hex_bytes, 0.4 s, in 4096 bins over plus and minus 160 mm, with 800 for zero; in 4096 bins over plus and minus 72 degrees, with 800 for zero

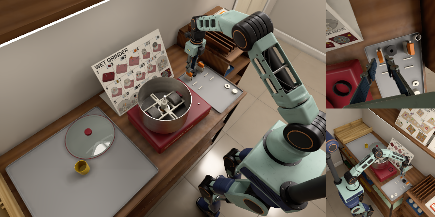R 194 823 818, 1 100 0, 72 0 69, 28. Base. Camera 926, 3 84 54, 100 -4 0

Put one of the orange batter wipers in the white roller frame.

810801974800800800CB3800800800
